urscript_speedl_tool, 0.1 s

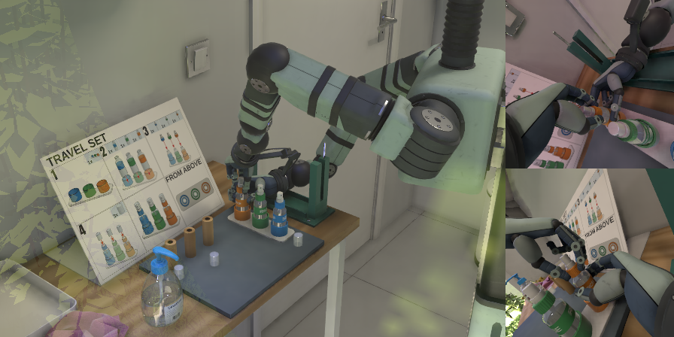R -28 885 1476, -33 4 -94, -94 0 33, 24, tips 12 20 104, 18 57 105, 6 57 104, -8 36 47. L -27 852 1473, 0 100 0, 39 0 -92, 14, tips 14 -27 104, 20 -53 105, 5 -54 105, -8 -36 47. Base. Camera 953, 0 48 88, 100 0 0

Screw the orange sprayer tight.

speedl(in_tool([0.000, 0.000, 0.000, 0.00, 0.00, 0.00]), a=5) # right
rq_move(189) # right
set_thumb([-0.010, -0.115, 0.035]) # right
set_index([0.001, 0.061, 0.015]) # right
set_middle([0.005, 0.050, 0.015]) # right
set_ring([0.000, 0.000, 0.000]) # right
speedl(in_tool([0.003, 0.002, 0.000, -0.01, 0.01, -0.59]), a=5) # left
rq_move(250) # left
set_thumb([0.020, 0.071, 0.025]) # left
set_index([0.005, -0.036, 0.010]) # left
set_middle([-0.001, -0.035, 0.015]) # left
set_ring([0.000, 0.000, 0.000]) # left
set_base([0.000, 0.000, 0.00])
